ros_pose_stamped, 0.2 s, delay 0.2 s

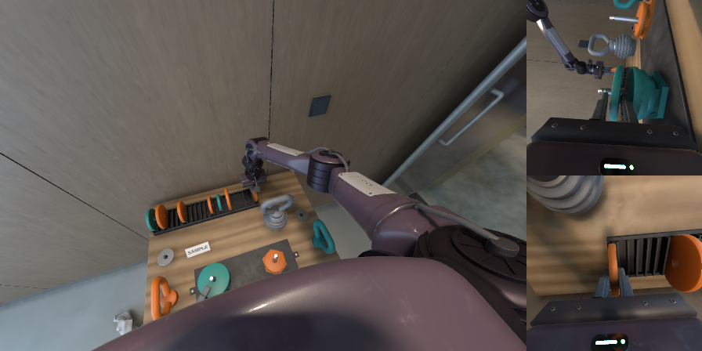R 590 -125 91, 6 0 -100, 0 100 0, 14. L 236 146 84, 73 -68 2, 1 -1 -100, 22. Base. Camera 130 -24 822, 57 -19 -80, -31 -95 0
right_pose: {position: {x: 0.5897, y: -0.1252, z: 0.0914}, orientation: {x: 0.000, y: 1.000, z: 0.001, w: 0.031}}
right_gripper: {position: 0.0139}
left_pose: {position: {x: 0.2358, y: 0.1458, z: 0.0841}, orientation: {x: -0.282, y: 0.642, z: -0.654, w: 0.285}}
left_gripper: {position: 0.0219}
base: {forward: 0.0000, left: 0.0000, turn_left: 0.000}

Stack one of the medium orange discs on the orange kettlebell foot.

right_pose: {position: {x: 0.5791, y: -0.1175, z: 0.1703}, orientation: {x: 0.017, y: 0.998, z: 0.042, w: 0.051}}
right_gripper: {position: 0.0000}
left_pose: {position: {x: 0.1911, y: 0.1877, z: 0.0843}, orientation: {x: -0.276, y: 0.659, z: -0.638, w: 0.289}}
left_gripper: {position: 0.0320}
base: {forward: 0.0000, left: 0.0000, turn_left: 0.001}
